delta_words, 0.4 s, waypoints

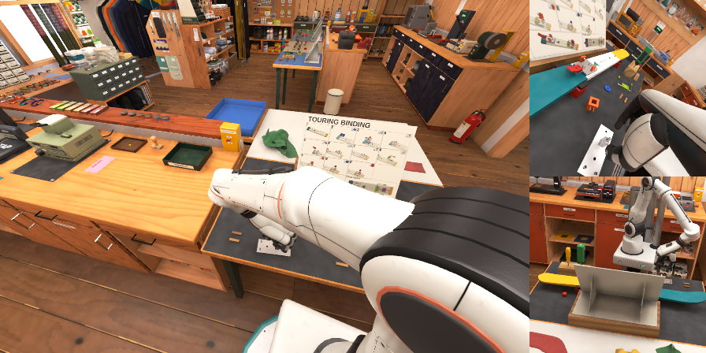R 47 608 320, 0 100 0, 99 0 -13, 21, tips 21 37 176, 22 96 178, 9 62 106, -14 57 94, -30 55 85. Base. Camera 699, 0 70 71, 100 0 0

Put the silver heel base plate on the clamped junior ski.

R down 50 tipaway 0 close 1t500500500i500500500m500500499r500500500l500501500 B500500500
